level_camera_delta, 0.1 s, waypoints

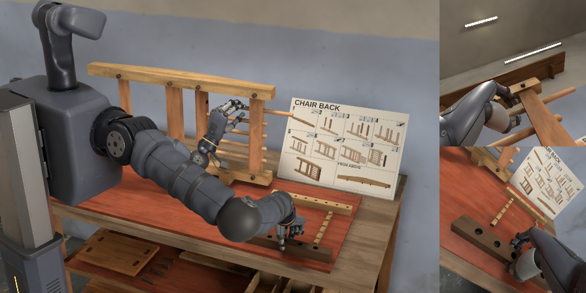R 180 965 1344, 0 100 0, 41 0 91, 26, tips 15 27 124, 24 67 125, 6 67 125, -10 40 59, -21 40 54. L 64 701 1728, 74 -20 65, 9 97 20, 21, tips 15 -29 124, 24 -64 126, 6 -65 126, -10 -40 66, -21 -39 59. Base. Camera 1000, 0 43 90, 100 1 0

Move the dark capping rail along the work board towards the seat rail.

R500499501501500501486t505540482i497479493m500478490r499502497l500502497 L510498506t499500500i499500500m500500500r500500499l500500500 B500500499
